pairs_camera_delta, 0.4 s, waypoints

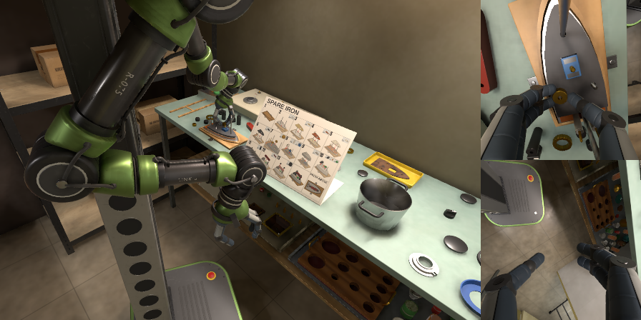R 3 205 782, 25 72 65, 90 -41 11, 49, tips 0 -34 146, 12 32 147, -12 32 147. L -84 -192 1487, -3 81 59, -92 20 -32, 16, tips 0 18 144, 12 -16 146, -12 -15 147. Base. Camera 775, 4 -81 -59

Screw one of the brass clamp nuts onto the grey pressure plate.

R: position x=+0 y=+0 z=+0 grip=+1 thumb thumb_x=+0 thumb_y=+0 thumb_z=+0 index index_x=+0 index_y=+0 index_z=+0 middle middle_x=+0 middle_y=+0 middle_z=+0 | L: position x=+1 y=+0 z=+0 rotation rx=+1.1 ry=-18.8 rz=-13.7 grip=-2 thumb thumb_x=+0 thumb_y=-2 thumb_z=+1 index index_x=+0 index_y=+1 index_z=+1 middle middle_x=+0 middle_y=+0 middle_z=+0 | base forward=+0 left=+0 turn_left=+0.0
